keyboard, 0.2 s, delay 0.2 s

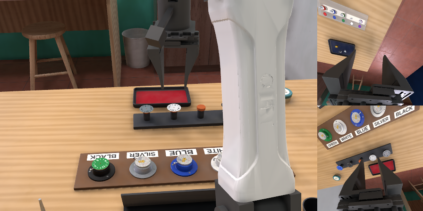R 26 282 511, 4 100 -5, -99 4 10, 38. L -532 281 446, 0 100 3, -98 0 -19, 75. Camera 1194, 0 54 84, 100 1 0

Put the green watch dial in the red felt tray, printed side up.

R> a14 f5 s14 i1 e8
